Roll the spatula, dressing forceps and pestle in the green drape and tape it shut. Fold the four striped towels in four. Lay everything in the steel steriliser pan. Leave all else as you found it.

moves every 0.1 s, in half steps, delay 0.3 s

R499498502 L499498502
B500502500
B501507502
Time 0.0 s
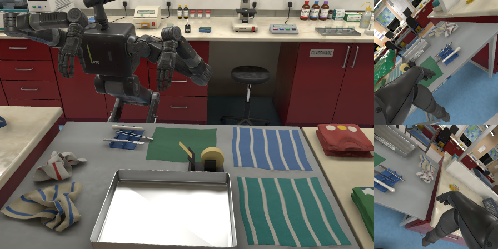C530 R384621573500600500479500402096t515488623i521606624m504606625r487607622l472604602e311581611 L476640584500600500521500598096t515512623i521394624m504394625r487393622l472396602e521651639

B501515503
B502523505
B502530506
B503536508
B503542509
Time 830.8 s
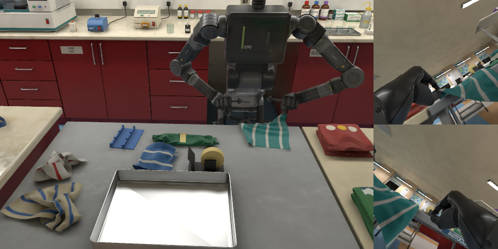C530 R552677576505534406501406466000t515541624i517552626m506544568r490541560l479541555e493653675 L613672568468534412512594532000t516460624i517446624m507455563r490457556l478458551e699641604

R515504511498484499500r500500502l500500502
R521508512497480501500t500493500i499507500r500500502
R530512512497478501500l500500502
R535512511497476501500t500495500i499506500r500499501
R538512506497476498500r500499501l500499501
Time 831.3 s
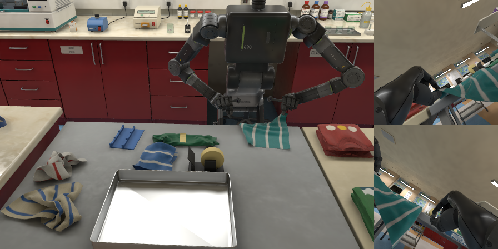C530 R554678578513533406504406467001t515535624i516559626m506543574r490542564l478540557e491652674 L613672568467534412512594532000t516460624i517446624m507455563r490457556l478458551e699641604

R540516502497476498500t500495500i499506500r500499501
R542516499497476498500i500504500
R549520496497474501500t501494500i500505500r500500501l501499501
R556524491498474499500
R564528486498476499500t501495501i500505500
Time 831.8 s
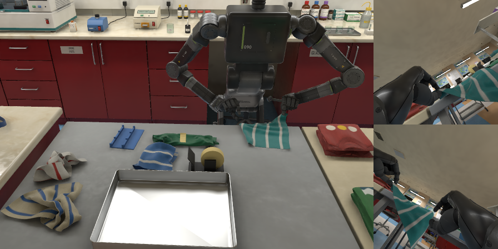C530 R564681581531530410509405472012t514528624i515567626m506544575r490540565l478540559e488654668 L613672568468534412512594532000t516460624i517446624m507455563r490457556l478458551e699641604

R568530482497476498500t500497501i500504500
R568524479497478498500t500496500i500505500
R563516474498480499500
R557506466500490500500t500497500e534524457
R552496458500500500500
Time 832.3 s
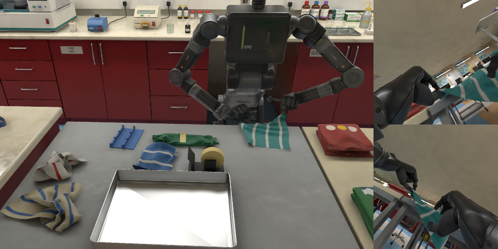C530 R580687578549527417514404477022t515521625i515573626m506544575r490540566l479539560e492660657 L613672568468534412512594532000t516460624i517446624m507455563r490457556l478458551e699641604

R542490455t500499500
R532486456502504501500
R520488461502504501500
R513488473500504500500t500501500i500498500
R506488485t500506499i500494499m500500498r500500499l500500499
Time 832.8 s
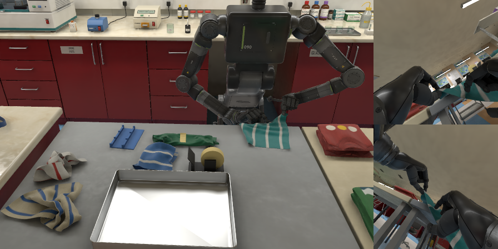C530 R593688569553526419514403479027t515518624i515576626m506544575r490540566l479539560e502666648 L613672568468534412512594532000t516460624i517446624m507455563r490457556l478458551e699641604

R501484494t500502500i500497500m500500499r499500500l500501500
R497478498t500502500i500498500
R497474498t500505499i500494499m500500499r500500498l500500499
R496478500t500503500i500495500m500500501r501500500l500499500
R497482501t500505500
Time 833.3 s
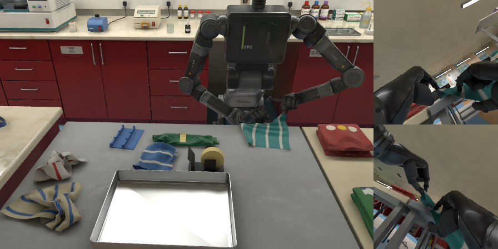C530 R596684565552526418514403478022t515521624i515572625m506544573r490540566l479539560e506668647 L613672568467534412512594532000t516460624i517446624m507455563r490457556l478458551e699641604

R497488501t500502501i500497501r500500501
R497490501t500505501i500496500
R496494500t500503501i500495500
R497496501t500504500i500494500
R497498501t499505500i500496500
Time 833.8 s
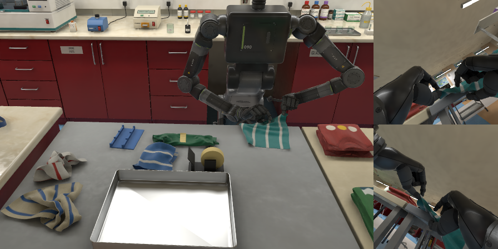C530 R595680565552526418514403478013t515527624i515566626m507543574r490540566l478539560e504667649 L613672568467534412512594532000t516460624i517446624m507455563r490457556l478458551e699641604

Rt500506499i501495499m500500499
Rt500502500i500499500m499500500
Rt500503499i500496499
Rt501506498i501493498m500500498r500500498l501501498
R498498499t500502500i500498500m501500500r499500500l500501500
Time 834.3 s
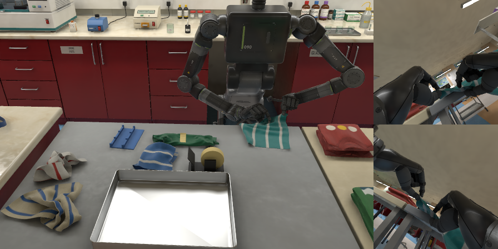C530 R595679566552526418514403478003t515534624i516559625m507543574r490540566l478539560e504667649 L613672568467534412512594532000t516460624i517446624m507455563r490457556l478458551e699641604

Rt500504499i500497499m500500499r500500499l500500499
Rt499498501i499504501m500500501r500500501l500500501
hold
Rm500500501
hold
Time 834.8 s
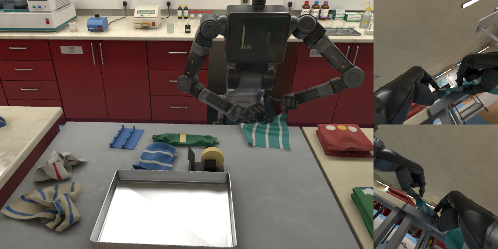C530 R595679566552526418514403478000t515538623i516554624m506543573r490540565l478539559e504667649 L613672568467534412512594532000t516460624i517446624m507455563r490457556l478458551e699641604

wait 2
R496500500
R491500499500502500500
R486498501500504500500
R482498503500506500500
R476498505501506498500
R475498504501506498500
